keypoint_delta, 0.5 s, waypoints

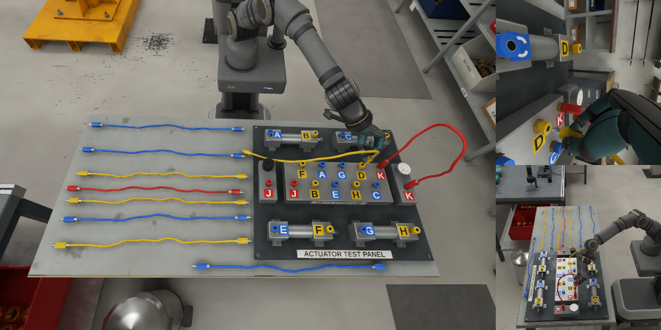R 372 560 309, 13 76 -64, 98 1 20, 3, tips 13 29 104, 14 50 105, 6 38 52. Base. Camera 1482, 5 89 44, 100 -5 0

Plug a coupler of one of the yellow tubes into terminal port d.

R502507506502491490493492488t500512496i502487496m500500500 B500500500
